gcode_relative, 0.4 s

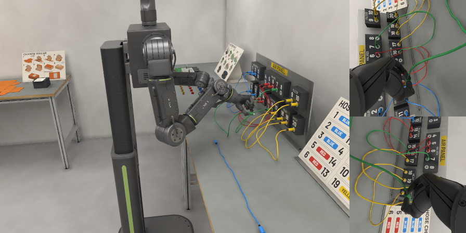R 470 -97 172, 50 -48 -72, 72 70 3, 3, tips 13 27 90, 15 48 92, 5 38 53, -9 36 47, -19 35 43. L 465 257 116, 50 47 -73, -71 70 -3, 3, tips 13 -27 90, 15 -48 92, 5 -38 53, -9 -36 47, -19 -35 43. Base. Camera 32 -1291 687, 8 92 -38, 99 -10 -5

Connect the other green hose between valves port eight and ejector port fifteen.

T1 G91 G1 X22.0 Y39.6 Z27.0 A1.4 B1.5 C15.5 S0.0
T2 G91 G1 X18.0 Y-33.7 Z8.3 A-1.0 B1.4 C-15.5 S0.0
